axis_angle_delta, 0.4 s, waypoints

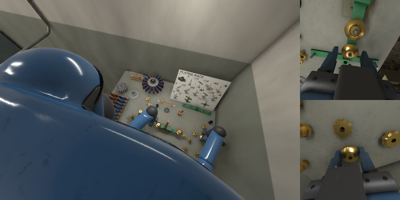R 438 -251 865, 0 0 -100, 100 0 0, 47. L 295 162 920, 1 -1 -100, -97 -26 0, 60. Base. Camera 85 36 1751, 39 27 -88, 56 -83 0

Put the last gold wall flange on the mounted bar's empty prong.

right position: -2.1 5.1 6.2; rotation: 0.95 -0.31 0.01 0.4; gripper: 3.7
left position: 3.7 1.2 3.7; rotation: -0.97 -0.24 0.00 9.5
base: 0.0 0.0 0.0
